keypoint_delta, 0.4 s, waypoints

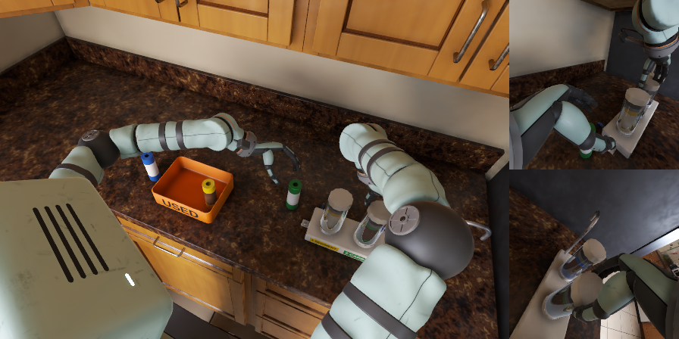R 304 603 376, 1 100 1, 74 0 -67, 58, tips 12 4 104, 18 75 106, 3 74 105. L 87 591 481, 50 64 -58, -75 0 -66, 56, tips 12 -5 104, 18 -73 105, 3 -73 105. Base. Camera 777, 1 77 64, 100 -1 0

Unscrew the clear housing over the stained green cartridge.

R501501500503500471495499528t500510499i500494500m500496500 L500500500503500503497500497t500500500i500500500m500500500 B500500500
